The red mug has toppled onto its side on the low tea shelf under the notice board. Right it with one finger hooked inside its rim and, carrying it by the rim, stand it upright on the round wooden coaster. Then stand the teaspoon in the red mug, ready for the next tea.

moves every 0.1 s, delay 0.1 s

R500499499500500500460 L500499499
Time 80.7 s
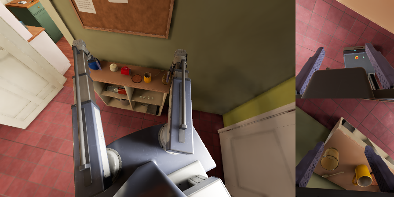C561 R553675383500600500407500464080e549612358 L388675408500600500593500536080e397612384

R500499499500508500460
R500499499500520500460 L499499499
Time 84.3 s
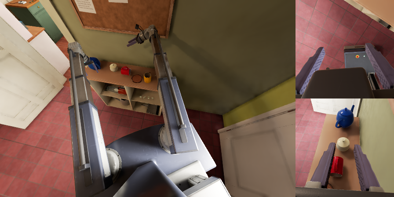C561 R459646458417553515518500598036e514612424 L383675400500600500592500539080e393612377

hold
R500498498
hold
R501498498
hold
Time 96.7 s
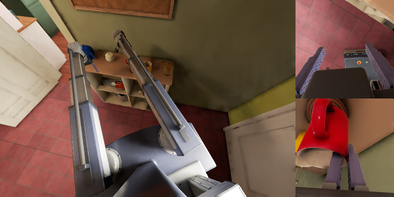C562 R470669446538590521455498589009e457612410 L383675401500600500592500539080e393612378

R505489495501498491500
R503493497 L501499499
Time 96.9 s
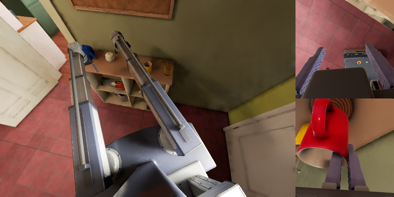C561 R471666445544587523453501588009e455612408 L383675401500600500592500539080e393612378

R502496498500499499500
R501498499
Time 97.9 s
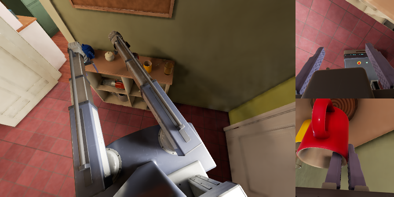C561 R471666445546585524453501588009e454613408 L383675401500600500592500539080e393613378

R501529499e502525501 L501530499e500525499
R501525498e500525500 L500527499e500525499
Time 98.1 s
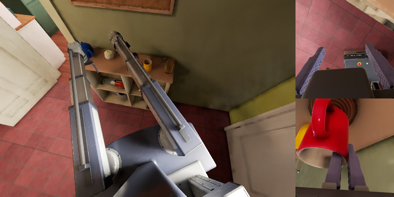C562 R471666445546586523453501588009e455612408 L383675401500600500592500539080e393612378

R500518498e497522499 L500521499e500522499
hold
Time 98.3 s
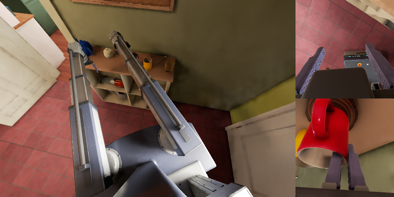C562 R471666445546586523453501588009e455612408 L383675401500600500592500539080e393612378

R500501499
hold
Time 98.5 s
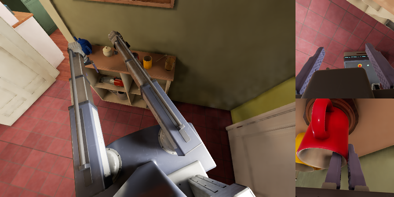C561 R471665445547585523453502588009e454612409 L383675401500600500592500539080e393612378

hold
hold
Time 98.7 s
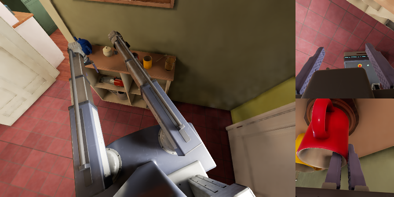C561 R471665445546586523453502588009e454612409 L383675401500600500592500539080e393612378

R501499501501500500519
hold
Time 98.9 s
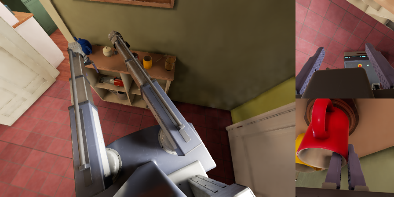C561 R471666445546586523453502588009e454612409 L383675401500600500592500539080e393612378

hold
hold
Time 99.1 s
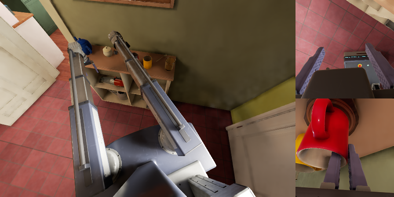C561 R471666445546586523453502588021e454612408 L383675401500600500592500539080e393612378

R501498499
hold
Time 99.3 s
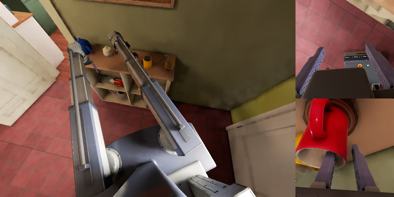C561 R471666445546585523453502588028e455612408 L383675401500600500592500539080e393612378

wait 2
R501498499 L501498499
R501493499e500494500 L501493499e500494499
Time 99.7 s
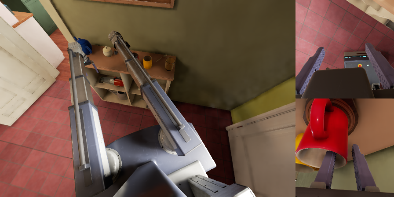C561 R471666445546585524453501588028e455612408 L383675401500600500592500539080e393612378

R500484499e500486500 L501485499e500486499
R500475500e498479500 L500475499e500479499
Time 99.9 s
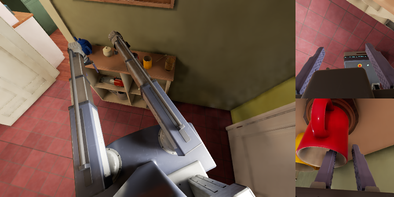C562 R471666445547585524453501588028e455612408 L383675400500600500592500539080e393612378

R500470499e498475499 L500470499e500475500
R501469499e498475499 L500469499e500475500
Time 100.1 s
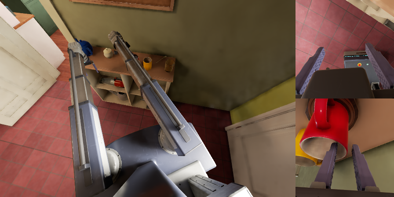C561 R471665445547585524453501588028e454613408 L383675400500600500592500539080e393613378

R501473499e500475500 L501472500e500475500
R501480499e501480501 L501479500e500480500
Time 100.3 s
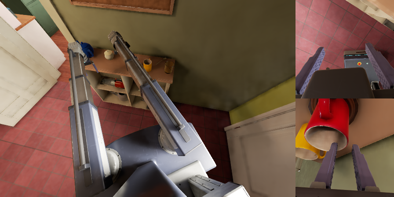C561 R471665445547585524453501588028e454613408 L383675400500600500592500539080e393613378

hold
L500497499
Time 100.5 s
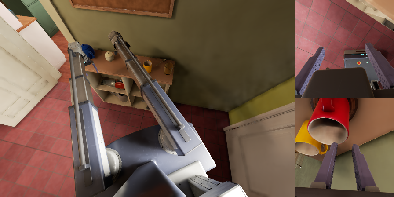C561 R471665445546585524453501588028e454612408 L383675401500600500592500539080e393612378

R500499500
hold
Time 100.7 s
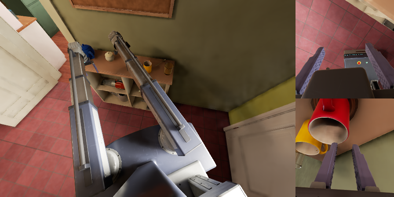C561 R471666445546585524453501588028e455612408 L383675401500600500592500539080e393612378

hold
R514501500499499502503
R529504502498498504500
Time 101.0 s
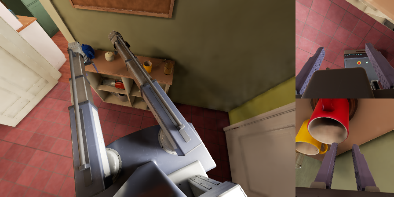C561 R471666445547585524453501588028e454612408 L383675401500600500592500539080e393612378

R547506503497496506500
R553507504496496507500
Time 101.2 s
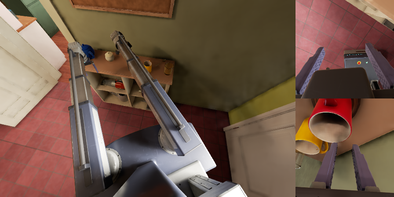C561 R478667446543587523451501587031e465612409 L383675401500600500592500539080e393612378

R557507504496496507500 L501499499
R557506505496496507500
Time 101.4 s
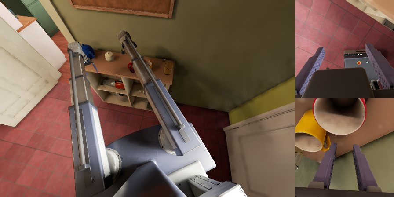C561 R486668446540589522449501586031e471612409 L383675401500600500592500539080e393612378

R558506504496495507500
R557505504496495507500
